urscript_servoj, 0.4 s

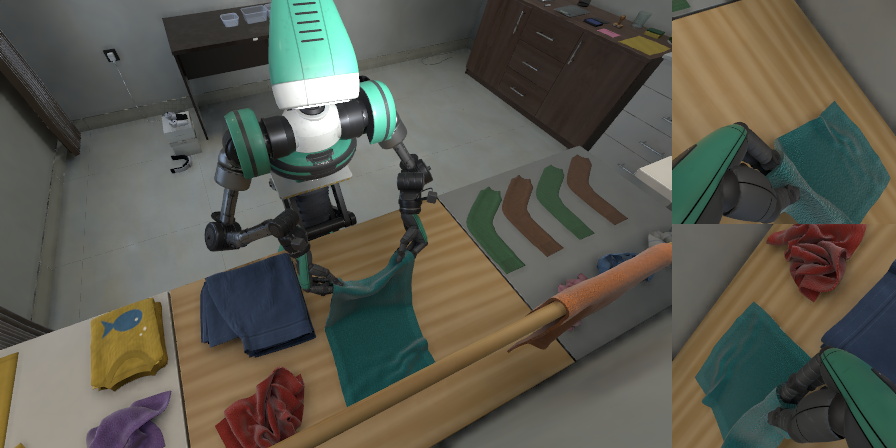R joints 26 30 -17 134 31 -95 125, 488 -107 967, 40 77 -50, 48 -64 -60, 0, tips 17 40 125, 22 52 126, 7 49 127, -13 47 122, -28 49 110. L joints 28 30 -21 134 30 -95 129, 485 94 967, 41 -77 -50, -47 -64 60, 0, tips 16 -39 125, 22 -51 126, 5 -49 126, -13 -46 122, -28 -48 109. Torso joints 228. Base. Camera 831 -265 1738, -55 25 -80, 40 92 1
servoj([0.4571, 0.5177, -0.3016, 2.3360, 0.5457, -1.6634, 2.1807]) # right
rq_move(255) # right
set_thumb([0.017, 0.040, 0.125]) # right
set_index([0.022, 0.052, 0.126]) # right
set_middle([0.007, 0.049, 0.127]) # right
set_ring([-0.013, 0.047, 0.122]) # right
set_little([-0.028, 0.049, 0.110]) # right
servoj([0.4914, 0.5312, -0.3675, 2.3398, 0.5299, -1.6637, 2.2437]) # left
rq_move(255) # left
set_thumb([0.016, -0.039, 0.125]) # left
set_index([0.022, -0.051, 0.126]) # left
set_middle([0.005, -0.049, 0.126]) # left
set_ring([-0.013, -0.046, 0.122]) # left
set_little([-0.028, -0.048, 0.109]) # left
set_torso([0.228])
set_base([0.000, 0.000, 0.0000])

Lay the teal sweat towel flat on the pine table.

servoj([0.4108, 0.5466, -0.3378, 2.3944, 0.6783, -1.8314, 2.3075]) # right
set_thumb([0.020, 0.078, 0.105]) # right
set_index([0.019, 0.030, 0.116]) # right
set_middle([0.005, 0.037, 0.120]) # right
set_ring([-0.013, 0.048, 0.122]) # right
servoj([0.3892, 0.5601, -0.3166, 2.4089, 0.6817, -1.8265, 2.3194]) # left
set_thumb([0.020, -0.074, 0.105]) # left
set_index([0.018, -0.028, 0.115]) # left
set_middle([0.005, -0.037, 0.120]) # left
set_base([0.000, 0.000, 0.0003])
